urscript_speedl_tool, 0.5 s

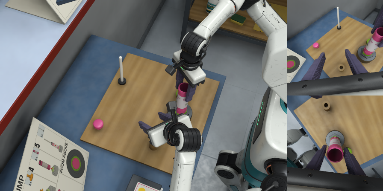R 160 1039 701, 0 100 0, -48 0 88, 55. L 41 1012 565, -34 71 62, 88 0 48, 64. Base. Camera 1239, 1 84 55, 100 -1 0

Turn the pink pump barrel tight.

speedl(in_tool([-0.001, 0.000, 0.000, 0.01, 0.00, -2.07]), a=5) # right
rq_move(145) # right
speedl(in_tool([0.000, 0.000, 0.000, 0.00, 0.00, 0.00]), a=5) # left
rq_move(128) # left
set_base([0.000, 0.000, 0.000])
